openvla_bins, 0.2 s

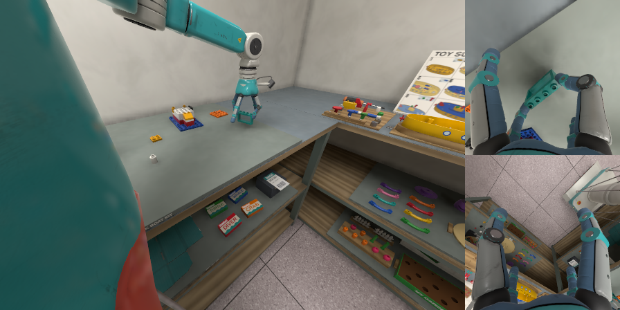R 521 55 -126, 0 83 56, -61 -44 65, 126, tips 0 -73 123, 72 0 123, 0 72 123, -72 0 123. L 51 -157 598, 0 82 58, 81 34 -48, 57, tips 0 34 122, 81 0 119, 0 -36 122, -85 0 118. Base. Head 52 34. Camera 274, 0 -82 -57

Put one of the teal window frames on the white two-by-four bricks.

128 128 128 128 128 128 255 128 128 128 128 128 128 128 128 128 128 128 128 115 109 118 127 110 115 85 128 128 128 127 128 128 128 128 128 128 128 128 128 128 128 128 128
